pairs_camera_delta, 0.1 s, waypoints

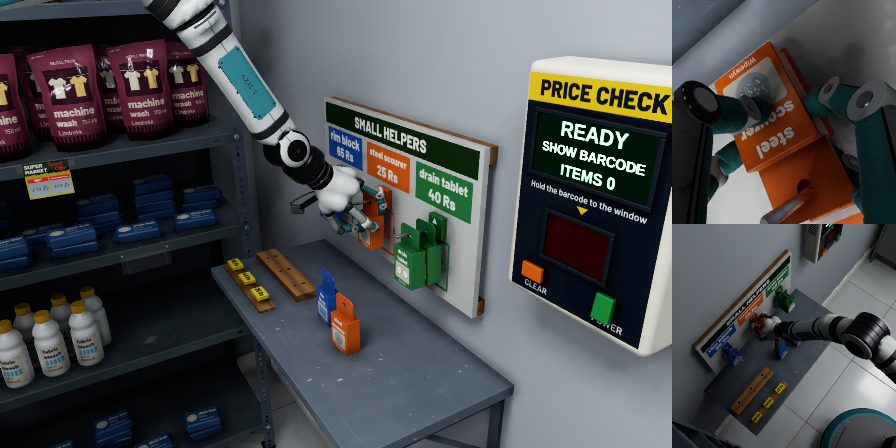R 69 -17 1156, 64 49 60, 59 -81 2, 39, tips 0 -29 145, 33 -10 147, 16 22 145, -16 22 145, -33 -11 147. Base. Camera 663, -3 -92 -40

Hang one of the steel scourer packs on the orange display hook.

position x=-1 y=+0 z=+0 rotation rx=+0.0 ry=+0.5 rz=+0.1 grip=-14 thumb thumb_x=+0 thumb_y=+6 thumb_z=-2 index index_x=-13 index_y=+2 index_z=-5 middle middle_x=+1 middle_y=-3 middle_z=+0 ring ring_x=-1 ring_y=-3 ring_z=-1 little little_x=+13 little_y=+2 little_z=-5 | base forward=+0 left=+0 turn_left=+0.0
